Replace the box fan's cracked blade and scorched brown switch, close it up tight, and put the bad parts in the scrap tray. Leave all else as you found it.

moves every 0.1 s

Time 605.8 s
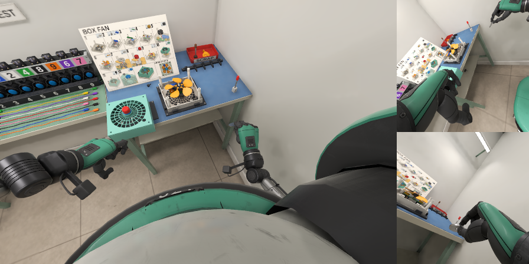C559 R540634337489557581493418557000t515540624i516554625m507546562r490543555l478542550e583588218 L436616292500600500461500408029t516484607i516422608m506457574r490460566l479461560e378544202 E485559

Rt503508497 B535499500
B539499499
B542500499
B544500499
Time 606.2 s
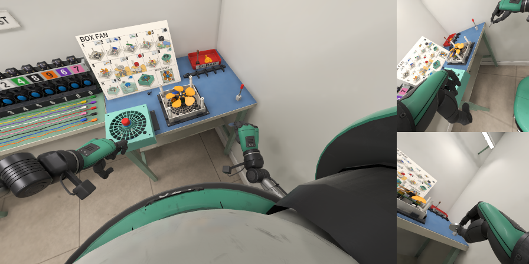C559 R540634337489557581493418557000t515540624i516554625m507546562r490543555l478542550e583588217 L436616292500600500461500408029t516484607i516422608m506457574r490460566l479461560e378544202 E485559

B546499500
B548499500
B548499500
B547499499
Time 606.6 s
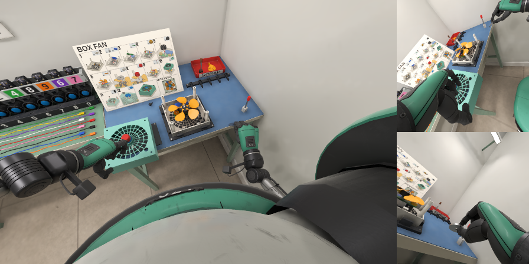C559 R540634337489557581493418557000t515540624i516554625m507546562r490543555l478542550e583588216 L436616291500600500461500408029t516484607i516422608m506457574r490460566l479461560e378544201 E485559

B545499499
B543500500
B540500500
B536500500
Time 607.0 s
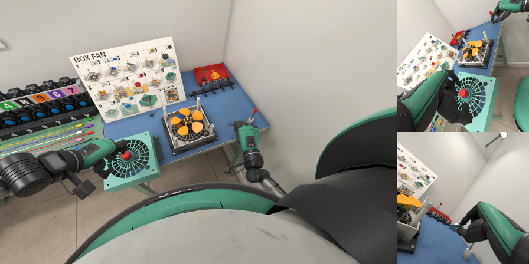C559 R540634337489557581493418557000t515540624i516554625m507546562r490543555l478542550e583588217 L436616291500600500461500408029t516484607i516422608m506457574r490460566l479461560e378544201 E485559

B530499499
B525499500
B520500500
B514500500
